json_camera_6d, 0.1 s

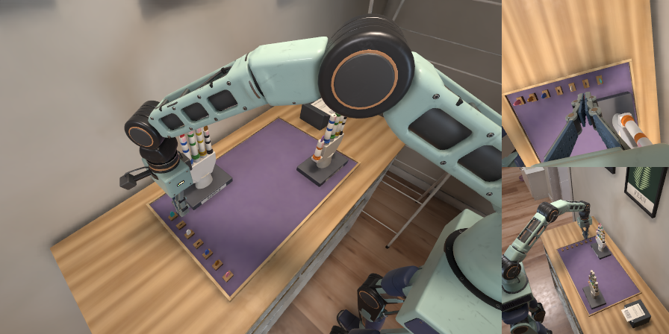R -182 109 661, -1 66 75, -71 -53 46, 1. Base. Camera 658, 0 -66 -75
{"arm": {"position": [-0.182, 0.109, 0.661], "rotation": [-0.702, 0.531, -0.474, -0.712, -0.531, 0.460], "gripper": 0.001}, "base": [0.000, 0.000, 0.000]}

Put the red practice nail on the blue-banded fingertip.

{"arm": {"position": [-0.147, 0.074, 0.648], "rotation": [-0.709, 0.527, -0.468, -0.705, -0.534, 0.467], "gripper": 0.000}, "base": [0.000, 0.000, 0.000]}
